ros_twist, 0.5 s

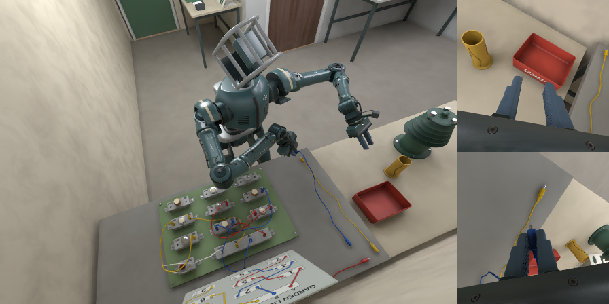R 344 95 164, 18 48 -86, -52 79 33, 12. L 511 381 204, 74 15 -65, 19 -98 0, 30. Base. Camera 738 -421 1005, -55 23 -80, 49 87 -9

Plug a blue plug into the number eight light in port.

right_twist: {linear: {x: 0.030, y: -0.066, z: 0.079}, angular: {x: -0.16, y: -0.76, z: 0.26}}
right_gripper: {position: 0.000}
left_twist: {linear: {x: 0.000, y: 0.000, z: 0.000}, angular: {x: 0.00, y: 0.00, z: 0.00}}
left_gripper: {position: 0.030}
cmd_vel: {linear: {x: 0.000, y: 0.000}, angular: {z: 0.000}}
